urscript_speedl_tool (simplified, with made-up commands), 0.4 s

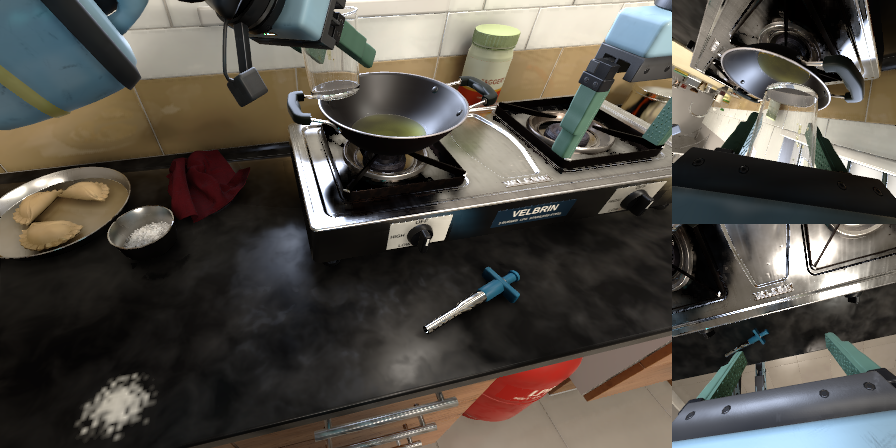R 307 185 319, 1 100 0, 98 -1 20, 110. L 5 131 425, 58 56 59, -76 13 63, 67. Base. Head -12 45. Camera 1233, 0 71 71, 100 0 0

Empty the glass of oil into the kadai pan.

right: speedl(in_tool([0.000, 0.000, 0.000, 0.00, 0.00, 0.00]), a=5)
right: rq_move(0)
left: speedl(in_tool([0.099, 0.160, -0.135, -0.20, 0.03, 0.18]), a=5)
left: rq_move(113)
set_base([0.000, 0.000, 0.000])
set_head([0.00, 0.00])
